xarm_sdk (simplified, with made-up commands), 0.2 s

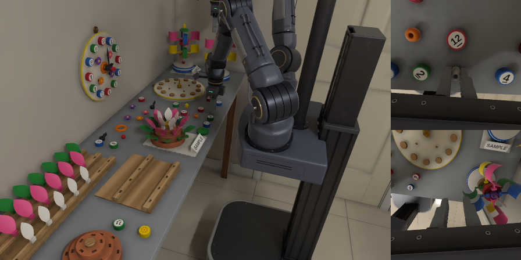R 422 -461 303, 0 0 -100, 23 -97 0, 24. L 330 -161 25, 1 0 -100, -4 -100 0, 14. Base. Camera 52 1056 680, 24 -81 -53, -95 -31 4
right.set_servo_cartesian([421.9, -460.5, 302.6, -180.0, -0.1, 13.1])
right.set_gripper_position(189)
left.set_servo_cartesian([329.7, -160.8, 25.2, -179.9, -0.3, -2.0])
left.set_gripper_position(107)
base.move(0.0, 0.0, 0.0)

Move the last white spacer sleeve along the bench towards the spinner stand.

right.set_servo_cartesian([421.7, -460.5, 302.6, -180.0, -0.1, 13.1])
left.set_servo_cartesian([329.5, -161.0, 20.6, -180.0, -0.4, -2.0])
left.set_gripper_position(0)
base.move(-0.1, 0.1, 0.0)
